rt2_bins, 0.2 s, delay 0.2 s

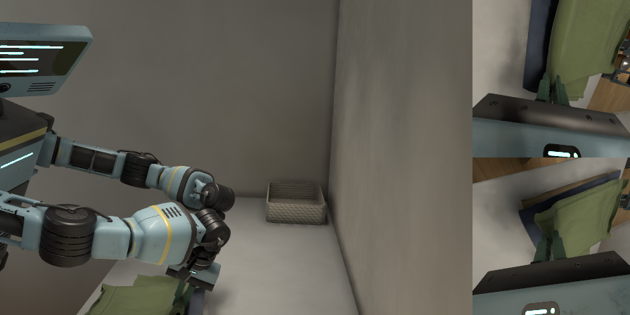R 549 -62 93, -34 20 -92, -94 -3 34, 8. L 542 118 92, -32 -22 -92, -94 -2 33, 8. Base. Camera 746 -1281 682, -6 98 -20, 100 7 3

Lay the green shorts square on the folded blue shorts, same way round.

0 130 128 117 129 132 128 245 131 128 117 128 131 128 245 128 128 128
